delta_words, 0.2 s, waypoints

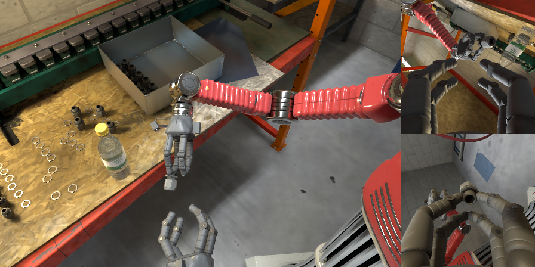R -69 668 397, -7 47 -88, 22 87 45, 18, tips 19 -13 146, 18 20 147, -18 5 146, -18 -5 146. L -40 628 254, -11 4 99, -89 44 -12, 36, tips 18 26 147, 18 -26 147, -18 -26 147, -18 26 147. Camera 816, -1 79 62, 100 1 0

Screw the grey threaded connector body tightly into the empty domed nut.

R right 13 up 8 near 27 tipnear 6 ccw 9 tipleft 26 close 15t500516492i500473489m500476486r500524486 L left 13 down 14 away 10 tipaway 7 cw 4 tipright 27 open 1i500500500m500500500r500500500
